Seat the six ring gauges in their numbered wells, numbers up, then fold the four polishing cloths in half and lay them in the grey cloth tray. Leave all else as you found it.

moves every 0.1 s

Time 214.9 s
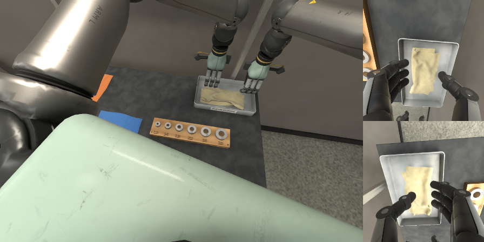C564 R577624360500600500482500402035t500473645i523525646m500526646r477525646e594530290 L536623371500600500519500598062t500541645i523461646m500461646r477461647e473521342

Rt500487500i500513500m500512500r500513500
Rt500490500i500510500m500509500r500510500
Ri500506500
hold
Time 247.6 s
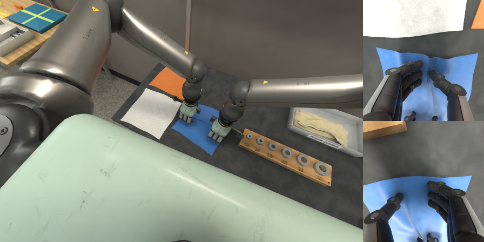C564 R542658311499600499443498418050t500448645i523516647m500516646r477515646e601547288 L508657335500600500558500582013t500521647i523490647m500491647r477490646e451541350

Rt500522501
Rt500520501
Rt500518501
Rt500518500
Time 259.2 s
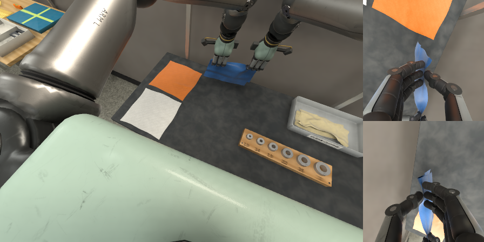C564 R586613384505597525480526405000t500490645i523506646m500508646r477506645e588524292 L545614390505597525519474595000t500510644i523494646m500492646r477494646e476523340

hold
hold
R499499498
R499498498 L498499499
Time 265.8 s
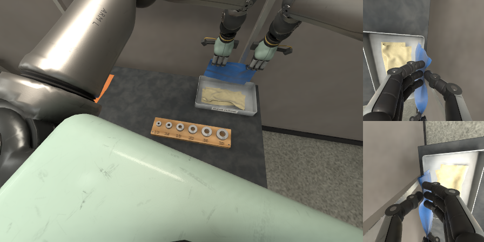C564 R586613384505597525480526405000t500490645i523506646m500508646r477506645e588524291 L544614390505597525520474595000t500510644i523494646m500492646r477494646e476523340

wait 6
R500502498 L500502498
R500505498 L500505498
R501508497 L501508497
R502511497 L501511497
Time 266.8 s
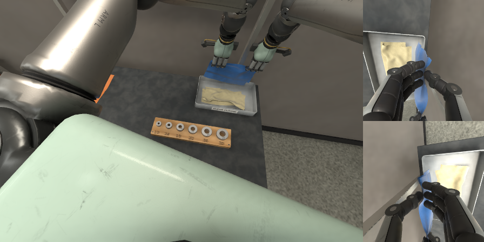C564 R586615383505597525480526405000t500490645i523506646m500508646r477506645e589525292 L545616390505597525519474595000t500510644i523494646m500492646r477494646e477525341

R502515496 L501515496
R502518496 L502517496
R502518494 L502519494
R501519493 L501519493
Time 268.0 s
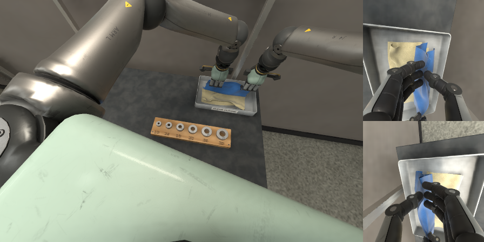C564 R586638371505597525481526405000t500490645i523506646m500508646r477506645e599534288 L544639377505597525519474595000t500509644i523494646m500492646r477494646e476536343

R496513483 L496513484
R497513484 L496513484
R497513484 L497513483
R496513483 L497513484
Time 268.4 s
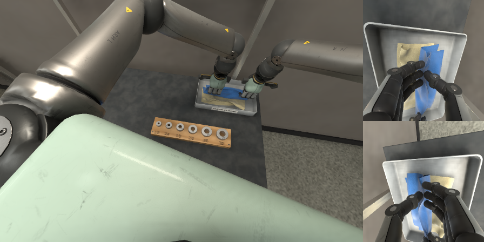C564 R585644365505597525481526405000t500490645i523506646m500508646r477506645e603536285 L543645371505597525519474595000t500509644i523494646m500492646r477494646e475539344

R496512484 L497512485
R497511486 L496511486e501506500
R498508489 L497509488e503504499
R498506491 L498507491
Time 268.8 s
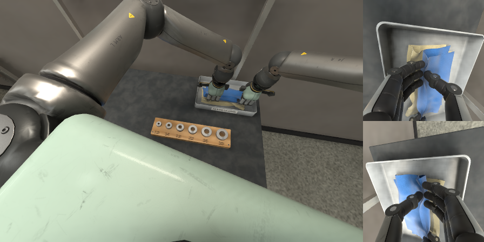C564 R583649359505597525481526405000t500490645i523506646m500508646r477506645e606538283 L542650365505597525519474595000t500510644i523494646m500492646r477494646e475542344

R498505493e503509498 L498504493
R498503495e505510497 L498502495
hold
hold
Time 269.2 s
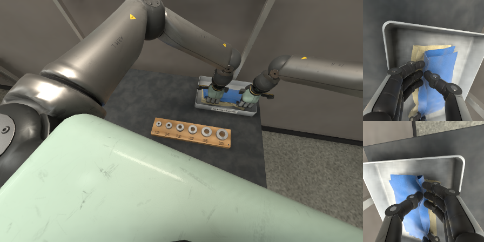C564 R583652357505597525481526405000t500490645i523506646m500508646r477506645e608542282 L542652363505597525519474595000t500510644i523494646m500492646r477494646e476543344

hold
R499499499
hold
hold
R500499498499500500500 L499499498499500500500
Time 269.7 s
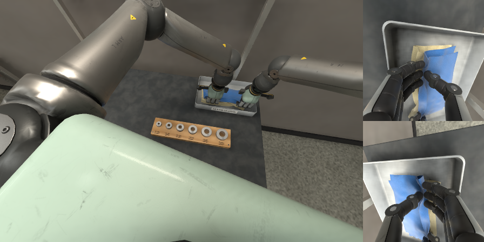C564 R583652357505597525481525405000t500490645i523506646m500508646r477506645e608542282 L542653363505597525519475595000t500509644i523494646m500492646r477494646e476543344

R499499496497500501500 L498500496497500500500
R499500494495500501500 L497500495495500501500
R499500494494500501500 L497499495494500501500
R499500493493500501500 L497499494493500501500
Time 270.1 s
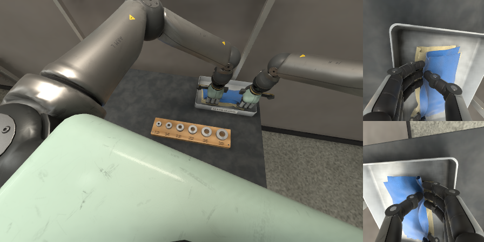C564 R583652355503598517481518403000t500490645i523506646m500508646r477506645e606542283 L541653361503598517519482597000t500509644i523494646m500492646r477494646e475543344

R499500493494500501500 L497500494493500501500
R500500495495500501500 L498500495495500501500
R499499496496500500500 L499499497497500501500
R499499497498500500500 L499499498
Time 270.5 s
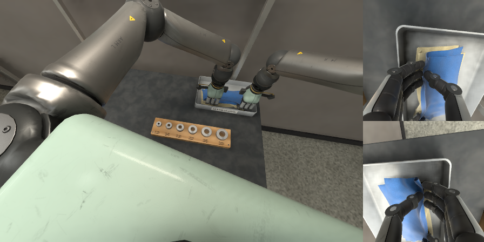C564 R583653353502599510481511402000t500490645i523506646m500508646r477506645e604542285 L540653360502599511519489598000t500509644i523494646m500492646r477494646e475544344

L499499498499500500500
hold
hold
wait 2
R500498500t500497500i500504501m500503501r500505501 L499498501t500503501i500495501m500497500r500496501
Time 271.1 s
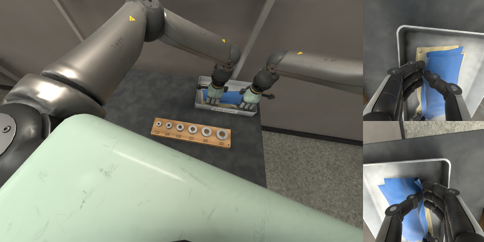C564 R583653353502599510481511402001t500490645i523506646m500508646r477506645e604542285 L540653359502599510519490598000t500509644i523494646m500492646r477494646e475544344

R500497502t500493500i500508501m500507501r500508501 L499497502t500508501i500492501m500493500r500492501
R500496503t500489500i500510501m500512501r500510501 L499497503t500512501i500490501m500489500r500490501
R500496503t500492500m500508500 L500497503t500508500m500492500
R500496502t500496500m500503500 L500496502t500504500m500496500
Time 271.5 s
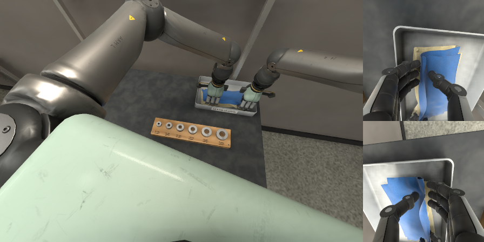C564 R583651354502599510481511402019t500481645i523516647m500518646r477516646e604542285 L540652361502599510519490598019t500519645i523484647m500482646r477484647e475543344

R499495501 L500494501r500498500
R499492500r500501500 L499492500
R499488500499500500500 L499488500499500500500
R500481500498500500500 L499482500498500500500m500501501
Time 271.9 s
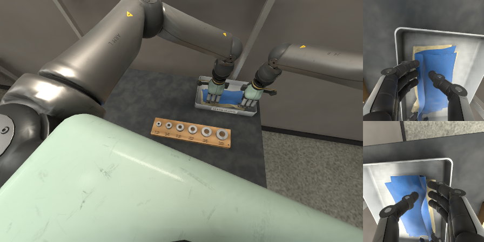C564 R583648355502600509481509402019t500481645i523517647m500517647r477517647e603540286 L540648362502600509519491598019t500519645i523483647m500482646r477483647e474542344

R500475501497500500500 L500475501497500500500
R500469501496500501500 L500469501497500501500
R499466501496500501500 L500466502497500501500
R500465502496500500500 L500465502496500501500
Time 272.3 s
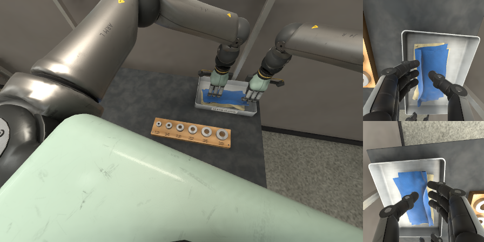C564 R583634356501600504481504402019t500481645i523517647m500517647r477517647e601533286 L541634363501600504520496598019t500519645i523483647m500483647r477483647e473535344

R500466502496500500500 L499466502496500501500
R500473501497500501500 L499474501497500501500
R499482500 L500482500498500500500
R500491499499500500500 L500491499499500500500
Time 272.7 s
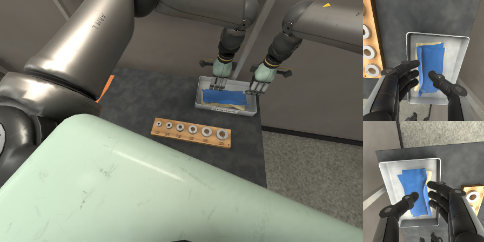C564 R584624356500600501481501402019t500481645i523517647m500517647r477517647e599527287 L541624363501600500520500598018t500519645i523483647m500483647r477483647e473529343

L499497499
hold
hold
R495502499500503500500t500497500i500504499m500504500r500504500 L497502503500503500500t500503500i500497500m500497500r500497500
R491504499500507500500t500496500 L495505509500508500500t500504500i500496500m500496500r500496500
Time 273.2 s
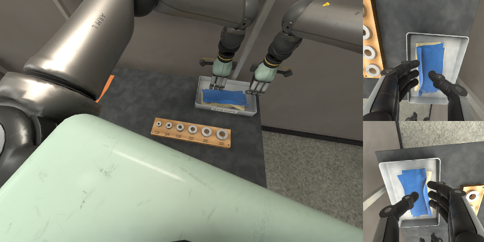C564 R583624356500600500479500402020t500481645i523517647m500518647r477518646e598527287 L540625364500600500521500598019t500520645i523483647m500483647r477482647e473529343

R487508499500512500500i500504500 L493508515500512500500
R483511499500515500500 L492510519500515500500
R481512499500516500500 L491511521500516500500
R481511500500517499500 L491511522500517500500
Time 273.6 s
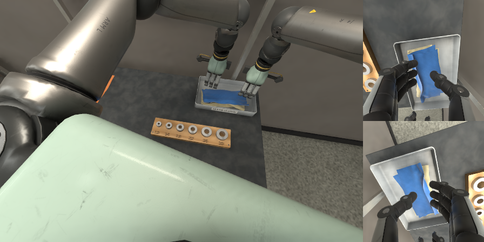C564 R576629356500600500459500409026t500477645i523521647m500521647r477521647e596532289 L538629372500600500542500591026t500523645i523479647m500479647r477479647e474530343

R481511500500517500500 L491510521501516500500
R482511499500515500500 L492509519501515500500
R487508499500512500500e491506505 L494507514500512500500
R492505499500508500500e492504504 L495505509500508500500e508503497
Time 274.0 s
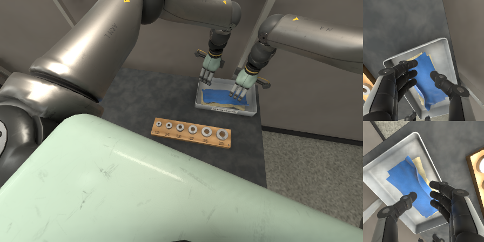C564 R569633357500600500439500421026t500477645i523521647m500521647r477521647e593535291 L535633381500600499561500579026t500523645i523479647m500479647r477479647e476532343

R496501499500504500500 L497502504501504500500e505501498
hold
hold
L499499499
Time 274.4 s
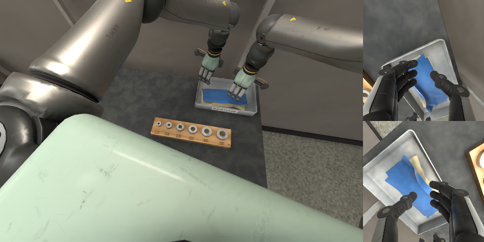C564 R568634357500600500436500423026t500477645i523521647m500521647r477521647e593535292 L534634382500600500564500577026t500523645i523479647m500479647r477479647e476532342

hold
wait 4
B500502501
B499507503
B499515507
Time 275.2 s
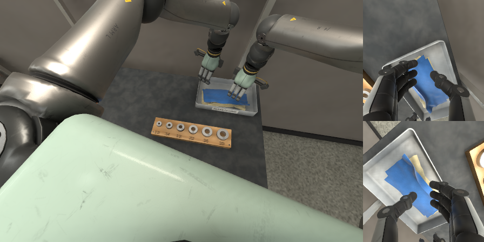C564 R568634357500600500436500423026t500477645i523521647m500521647r477521647e592535292 L534634382500600500564500577026t500523645i523479647m500479647r477479647e475532343

B498523511
B497530514
R496499500 B496538517
B496544521
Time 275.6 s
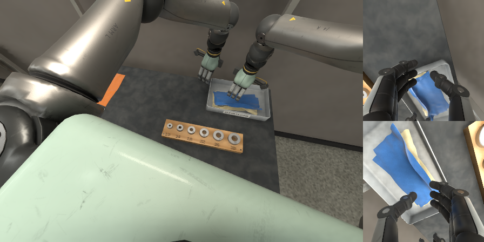C564 R568634357500600500437500423026t500477645i523521647m500521647r477521647e592535292 L533634382500600500564500577026t500523645i523479647m500479647r477479647e475532343

B496550524
B495555526
B494560528
B493563530
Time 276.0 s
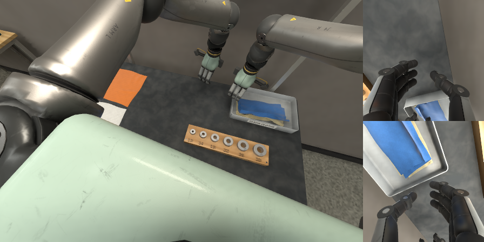C564 R568634357500600500436500423026t500477645i523521647m500521647r477521647e592535292 L534634382500600500564500577026t500523645i523479647m500479647r477479647e475532342

B493566531
B493568532
B493570533
B493570533
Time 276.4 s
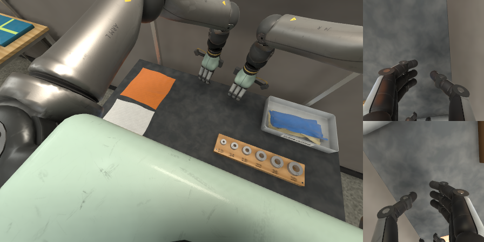C564 R568634357500600500436500423026t500477645i523521647m500521647r477521647e593535292 L534634382500600500564500577026t500523645i523479647m500479647r477479647e476532342

B492569533
B492567532
B493565531
B494562529
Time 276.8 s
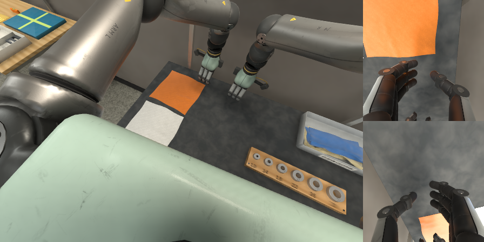C564 R568634357500600500436500423026t500477645i523521647m500521647r477521647e593535291 L534634382500600500564500577026t500523645i523479647m500479647r477479647e476532342

B494558528
B495553525
L501499498500500500500 B496548522
B496542520
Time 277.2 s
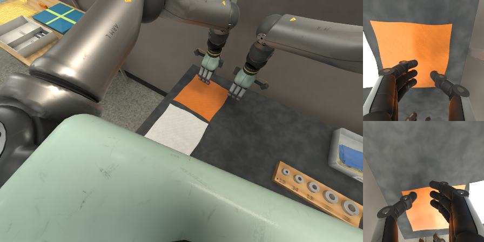C564 R569634357500600500436500423026t500477645i523521647m500521647r477521647e593535291 L534634382500600500564500577026t500523645i523479647m500479647r477479647e477532342

B497534516
B498526513
B498519509
B499512506
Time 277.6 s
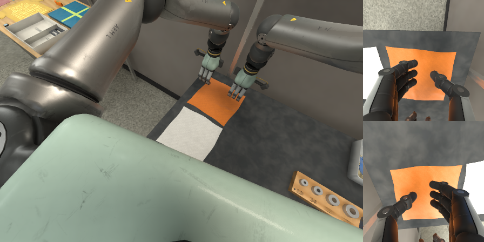C564 R569634357500600500436500423026t500477645i523521647m500521647r477521647e594535291 L535634382500600500564500577026t500523645i523479647m500479647r477479647e477532342

hold
hold
hold
hold
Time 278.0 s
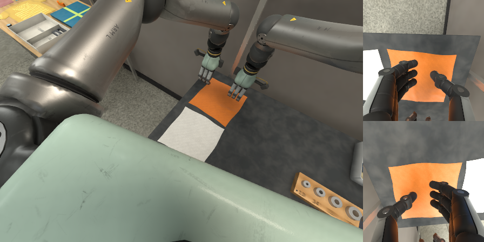C564 R568634357500600500436500423026t500477645i523521647m500521647r477521647e592535292 L534634382500600500564500577026t500523645i523479647m500479647r477479647e476532342

hold
hold
hold
hold
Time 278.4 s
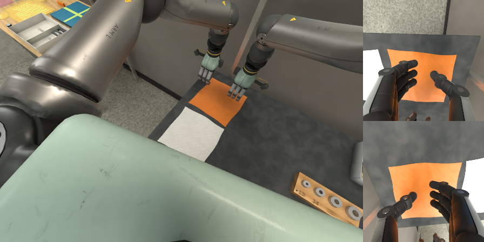C564 R568634357500600500436500423026t500477645i523521647m500521647r477521647e593535292 L534634382500600500564500577026t500523645i523479647m500479647r477479647e476532342

hold
R500504498 L501504497
R501510496499500501500 L501510496499500501500
R502517495498501502500 L502517495498501502500
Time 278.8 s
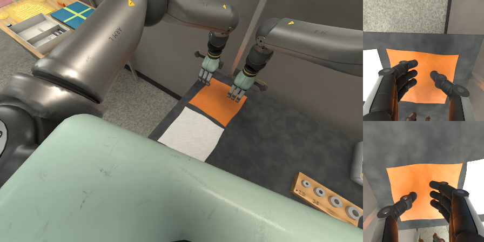C564 R569637356499600499436498423026t500477645i523521647m500521647r477521647e593537292 L535637382499600499564501577026t500523645i523479647m500479647r477479647e478533342

R503523495498501502500 L504523494497501502500e519527495
R502526495497500502500 L504526494497501502500e521531494
R501525496497500502500 L503526494498500503500e524528491
R501524496499501501500 L502523495499500502500
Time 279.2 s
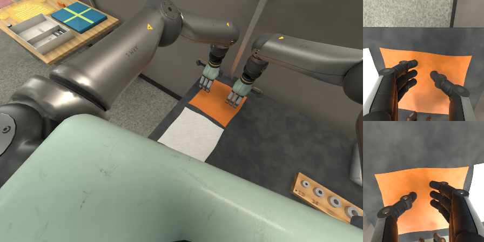C564 R570649355496600494436493424026t500477645i523521647m500521647r477521647e591544293 L536649380495600495564507576026t500523645i523479647m500479647r477479647e485544339

R500521496 L501521496
R500515498 L499516498e508521495
R499514498 L498514497e507520495
R499510499 L498510498
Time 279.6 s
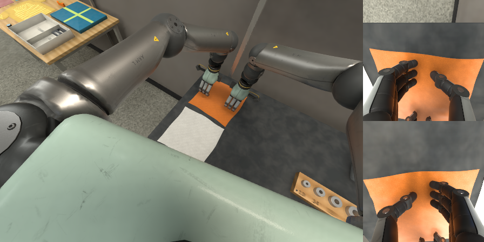C564 R570656354496600495436493424026t500477645i523521647m500521647r477521647e590549293 L537656379495600495564507576026t500523645i523479647m500479647r477479647e488551338

R499507499 L499507499
hold
R500501498
Rt500499501
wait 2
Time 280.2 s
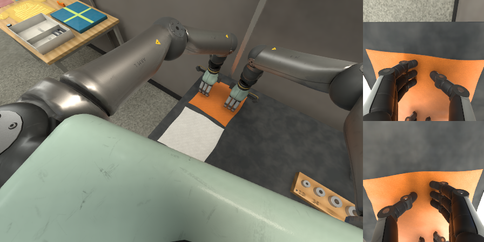C564 R570657355496600495436494424025t500478644i523521647m500521647r477521647e590550294 L537657380495600495564507576026t500523645i523479647m500479647r477479647e489553337

R499501496 L497500496499500500500
R497501495499500501500 L496500495499500501500
R496501493t500499501 L495500493499500501500
R494501491 L493500492498500501500
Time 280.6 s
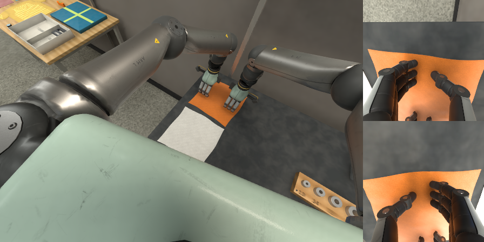C564 R569656354496600495435494424028t500475645i523521647m500521647r477521647e591550293 L536657379495600494564508576028t500525645i523479647m500479647r477479647e487552338

R493502490 L492500491
R493502490t500503499 L493500491499500501500t500497500
R494502491t500505499 L493500492
R495502492t500507499 L494500494
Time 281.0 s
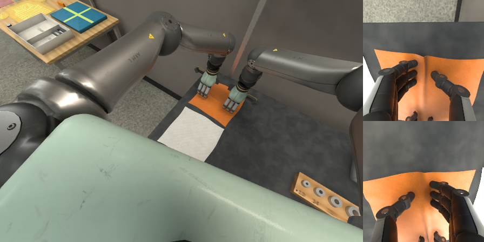C564 R567656352496600496435494424031t500473646i523521647m500521647r477521647e592550292 L534657376494600493564509576028t500525646i523479647m500479647r477479647e484551340

Rt500507499 L496500496t500497499
Rt500508498 Lt500497499
Lt500496499
Rt500507498 L498500498t500497499
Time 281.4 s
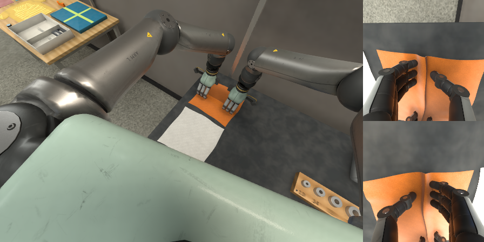C564 R567656351496600495435494424027t500477645i523521647m500521647r477521647e593550292 L533657376494600493564509576026t500523645i523479647m500479647r477479647e483551340

hold
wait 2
Rt500502500 Lt500499500
Rt500501500
Lt500498501i500503500m500503500r500503500
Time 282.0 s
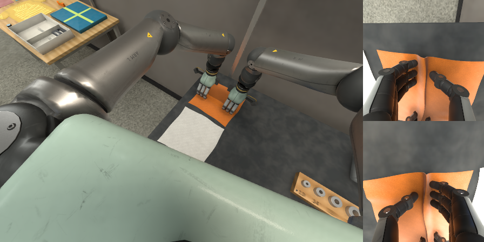C564 R567657351495600495436493424024t500480644i523521647m500521647r477521647e593550292 L533657375494600493564510576025t500522645i523479647m500479647r477479647e483551340

Rt500500501 Lt500486499i500509500m500510499r500508500
Rt500499500 Lt500485499m500510499r500508500
Lt500487498i500509499m500511498r500509499
Rt500499500 Li500508499m500509498r500509499
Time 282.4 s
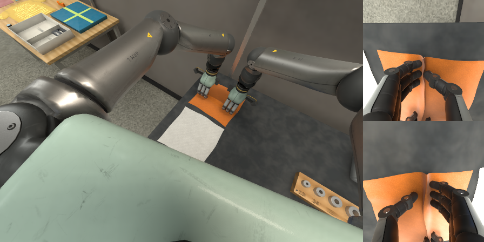C564 R567657351495600495436493424024t500479644i523521647m500521647r477521647e593550292 L533657375494600493564510576001t500509644i523489647m500490646r477488646e484551340

Rt500498501 Li500506499
hold
Rt500498501
Rt500498501
hold
Rt500497501
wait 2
Rt500512500i500493501m500493501r500493501
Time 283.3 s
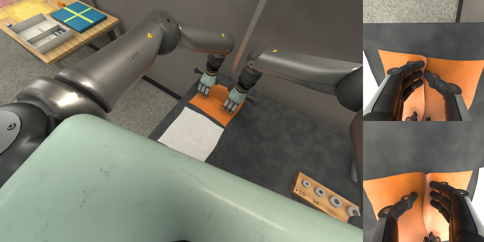C564 R567657351495600495436493424025t500479645i523521647m500521647r477521647e593550292 L533657376494600493564510576000t500509644i523493646m500491646r477493646e484551340

Rt500515499i500492501m500491500r500492501
Ri500491500m500490499r500491500
Ri500489498m500489497r500489498
Rm500491498r500492498
